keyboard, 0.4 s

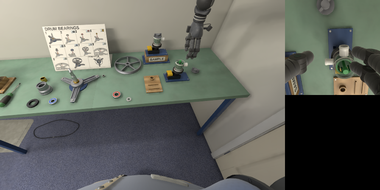R 290 422 701, -1 100 0, 1 0 -100, 66, tips 0 -45 177, 15 43 178, -15 43 178. Base. Camera 604, 0 77 64, 100 0 0

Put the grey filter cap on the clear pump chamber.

> d73 f46 w21 e3
